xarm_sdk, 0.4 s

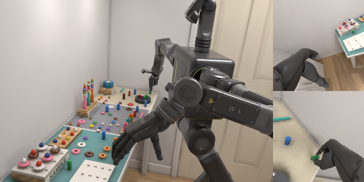R 43 -875 850, 0 0 -100, 2 -100 0, 4, tips 15 32 124, 16 59 126, 7 44 68, -10 40 60, -21 39 55. L 276 438 1113, 0 0 -100, -100 0 0, 96, tips 15 12 123, 21 -106 124, 4 -106 125, -13 -107 122, -28 -104 102. Base. Camera 354 1010 1503, -10 -94 -33, -99 8 7
right.set_servo_cartesian([43.2, -875.0, 849.7, -179.8, -0.2, 0.9])
right.set_gripper_position(35)
right.move_thumb(15.2, 32.4, 124.4)
right.move_index(16.1, 58.7, 125.9)
right.move_middle(6.8, 44.0, 68.1)
right.move_ring(-9.6, 39.9, 60.4)
right.move_little(-20.7, 39.5, 54.9)
left.set_servo_cartesian([275.9, 437.9, 1113.2, -180.0, 0.1, -90.0])
left.set_gripper_position(850)
left.move_thumb(15.0, 12.0, 123.1)
left.move_index(21.1, -105.7, 124.2)
left.move_middle(4.0, -106.2, 125.3)
left.move_ring(-12.6, -106.9, 121.5)
left.move_little(-28.1, -104.4, 102.2)
base.move(0.0, 0.0, 0.0)

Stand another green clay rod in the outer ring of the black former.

right.set_servo_cartesian([43.6, -874.6, 894.3, -179.8, -0.2, 1.0])
right.set_gripper_position(0)
right.move_thumb(16.2, 41.5, 122.3)
right.move_index(17.7, 48.7, 122.7)
right.move_middle(6.8, 44.0, 63.8)
right.move_ring(-9.6, 40.9, 57.4)
right.move_little(-21.1, 40.5, 51.9)
left.set_servo_cartesian([276.0, 438.0, 1113.1, -180.0, 0.0, -90.0])
